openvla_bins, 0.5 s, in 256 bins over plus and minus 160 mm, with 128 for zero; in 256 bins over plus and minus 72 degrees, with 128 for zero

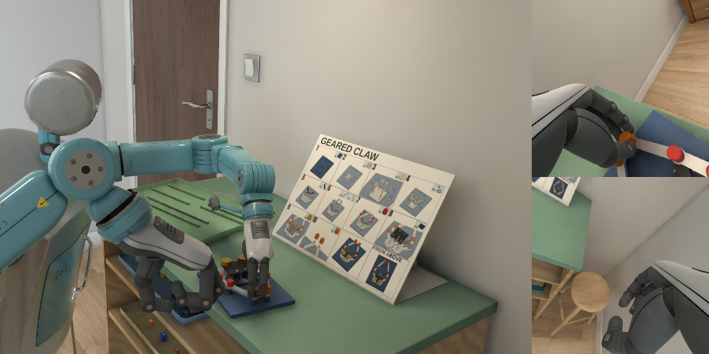R -106 172 660, -4 95 30, 99 1 12, 8, tips 18 30 107, 18 63 108, 6 43 74. L -22 222 1049, -4 95 30, -22 -30 93, 8, tips 15 -34 124, 25 -57 125, 7 -57 126. Base. Camera 574, 5 -95 -30

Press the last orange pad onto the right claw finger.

128 128 128 128 128 128 21 128 128 128 128 128 128 128 128 128 128 132 129 128 128 128 0 129 123 125 127 130 127 128 131 126 128 128 128
